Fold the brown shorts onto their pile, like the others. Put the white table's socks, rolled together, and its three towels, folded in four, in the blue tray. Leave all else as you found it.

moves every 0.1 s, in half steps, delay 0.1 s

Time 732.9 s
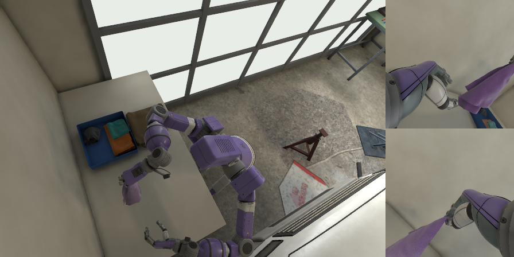C560 R460752313459591494427463443000t513542624i522549625m504548625r487547622e488745401 L491802273449526582586509551044t515482625i521424625m504424625r487424622e610810251

hold
hold
hold
hold
hold
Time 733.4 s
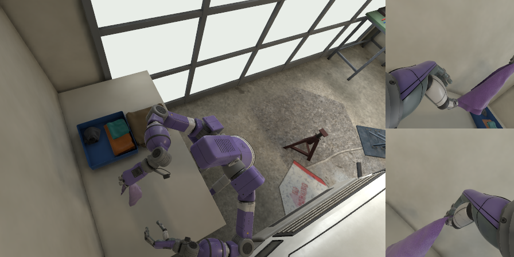C560 R460752313459591494427463443000t513542624i522549625m504548625r487547622e488745401 L491802273449526582586509551044t515482625i521424625m504424625r487424622e610810251

hold
hold
hold
hold
hold
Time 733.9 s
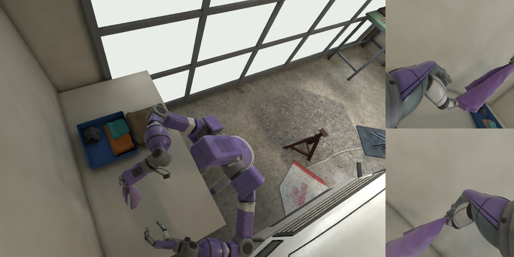C560 R460752313459591494427463443000t513542624i522549625m504548625r487547622e488745401 L491802273449526582586509551044t515482625i521424625m504424625r487424622e610810251

hold
hold
hold
hold
hold
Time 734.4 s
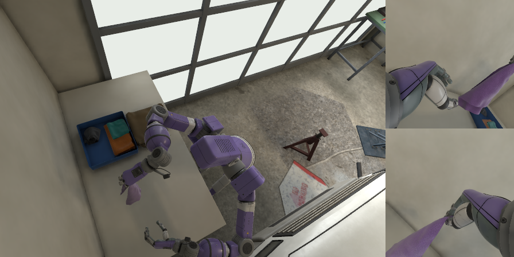C560 R460752313459591494427463443000t513542624i522549625m504548625r487547622e488745401 L491802273449526582586509551044t515482625i521424625m504424625r487424622e610810251

hold
hold
hold
hold
hold
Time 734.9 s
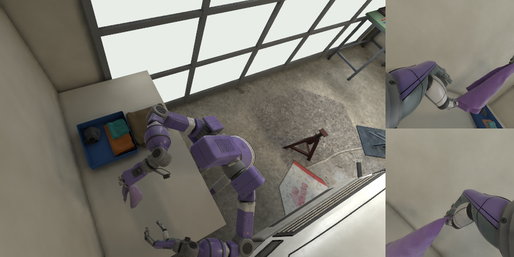C560 R460752313459591494427463443000t513542624i522549625m504548625r487547622e488745401 L491802273449526582586509551044t515482625i521424625m504424625r487424622e610810251

hold
hold
hold
hold
hold
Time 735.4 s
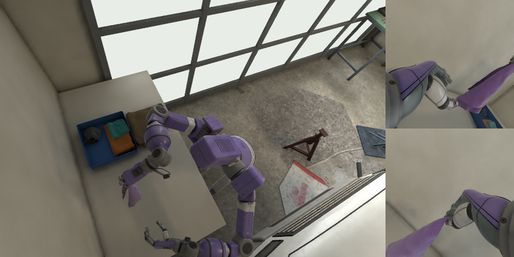C560 R460752313459591494427463443000t513542624i522549625m504548625r487547622e488745401 L491802273449526582586509551044t515482625i521424625m504424625r487424622e610810251

hold
hold
hold
hold
hold
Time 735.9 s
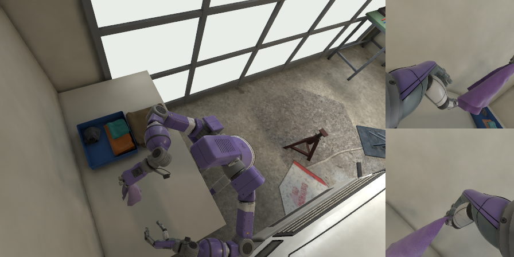C560 R460752313459591494427463443000t513542624i522549625m504548625r487547622e488745401 L491802273449526582586509551044t515482625i521424625m504424625r487424622e610810251

hold
hold
hold
hold
hold
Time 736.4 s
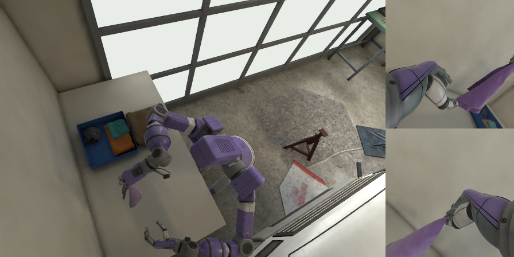C560 R460752313459591494427463443000t513542624i522549625m504548625r487547622e488745401 L491802273449526582586509551044t515482625i521424625m504424625r487424622e610810251

hold
hold
hold
hold
hold
